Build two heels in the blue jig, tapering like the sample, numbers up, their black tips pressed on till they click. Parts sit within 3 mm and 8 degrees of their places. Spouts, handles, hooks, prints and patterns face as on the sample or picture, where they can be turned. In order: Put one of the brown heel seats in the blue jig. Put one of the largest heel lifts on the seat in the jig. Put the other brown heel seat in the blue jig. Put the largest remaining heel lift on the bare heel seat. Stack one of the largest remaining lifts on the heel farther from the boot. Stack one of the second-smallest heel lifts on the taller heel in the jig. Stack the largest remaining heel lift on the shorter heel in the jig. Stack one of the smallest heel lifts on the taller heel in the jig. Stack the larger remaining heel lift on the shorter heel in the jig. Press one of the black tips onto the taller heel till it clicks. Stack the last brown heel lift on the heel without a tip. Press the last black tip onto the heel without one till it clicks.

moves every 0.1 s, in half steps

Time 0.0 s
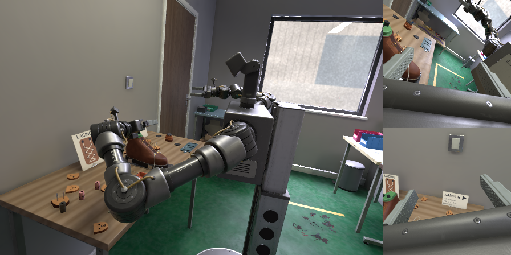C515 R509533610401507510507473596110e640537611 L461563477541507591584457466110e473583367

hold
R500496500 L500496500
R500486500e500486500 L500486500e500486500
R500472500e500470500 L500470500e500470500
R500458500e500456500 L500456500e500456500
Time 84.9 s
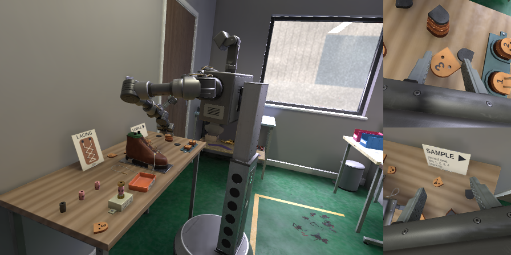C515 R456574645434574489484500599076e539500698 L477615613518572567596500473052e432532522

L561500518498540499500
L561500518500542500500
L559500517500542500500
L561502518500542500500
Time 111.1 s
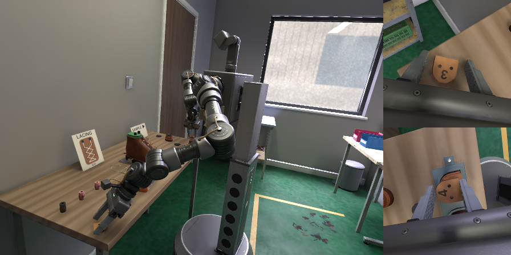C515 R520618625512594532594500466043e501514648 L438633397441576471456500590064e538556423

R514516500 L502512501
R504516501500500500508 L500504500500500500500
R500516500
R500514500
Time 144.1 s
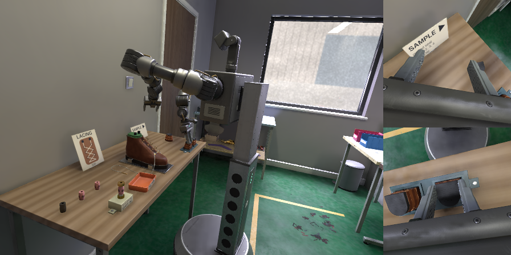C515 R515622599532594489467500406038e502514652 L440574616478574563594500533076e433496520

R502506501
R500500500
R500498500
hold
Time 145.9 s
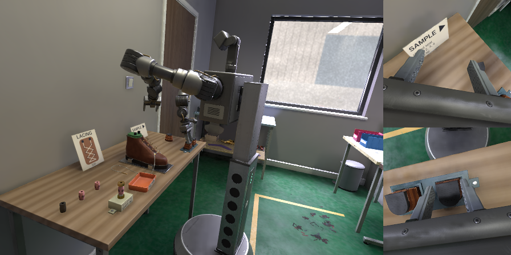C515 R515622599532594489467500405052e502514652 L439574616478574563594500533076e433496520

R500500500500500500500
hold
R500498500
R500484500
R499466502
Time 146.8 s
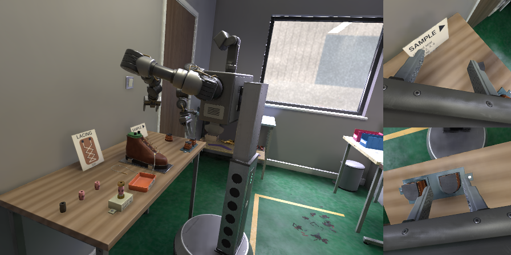C515 R513607600532594489467500406052e504501654 L439574616478574563594500533076e433496520

R481432506
R488456504
R493478503
R497492501
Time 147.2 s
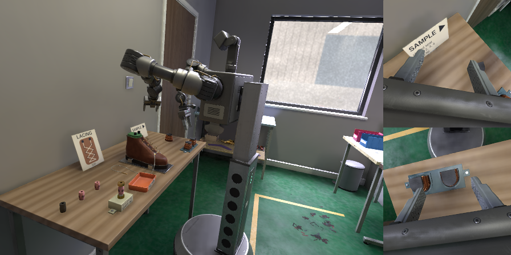C515 R510597601532594489467500405080e507493655 L439574616478574563594500533076e433496520

hold
hold
hold
hold
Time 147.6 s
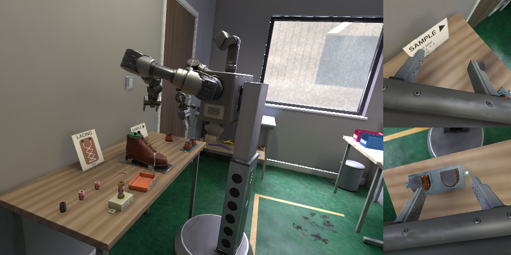C515 R510597601532594489467500405080e507493655 L439574616478574563594500533076e433496520

hold
hold
hold
hold
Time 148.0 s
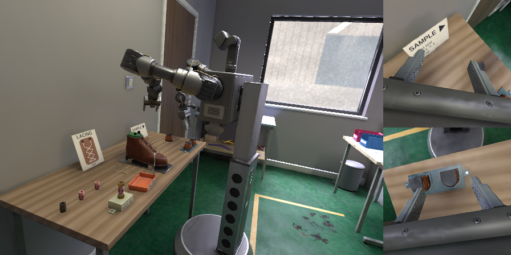C515 R510597601532594489467500405080e507493655 L439574616478574563594500533076e433496520

done
